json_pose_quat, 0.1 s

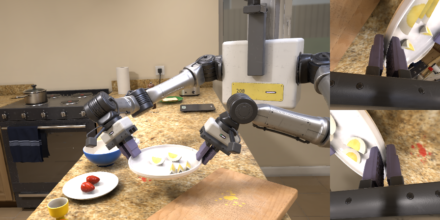R 646 -222 118, -8 59 -80, 9 -80 -60, 9. L 584 -24 120, 27 -54 -80, 36 -71 60, 9. Base. Camera 1263 281 442, -82 -51 -24, -52 85 -5
{"right": {"position": [0.646, -0.222, 0.118], "rotation": [0.315, -0.947, -0.057, 0.022], "gripper": 0.009}, "left": {"position": [0.584, -0.024, 0.120], "rotation": [0.310, 0.921, 0.222, 0.073], "gripper": 0.009}, "base": [0.000, 0.000, 0.000]}

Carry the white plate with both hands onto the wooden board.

{"right": {"position": [0.646, -0.224, 0.120], "rotation": [0.317, -0.947, -0.059, 0.019], "gripper": 0.000}, "left": {"position": [0.584, -0.024, 0.121], "rotation": [0.311, 0.921, 0.223, 0.075], "gripper": 0.000}, "base": [0.005, 0.001, 0.086]}
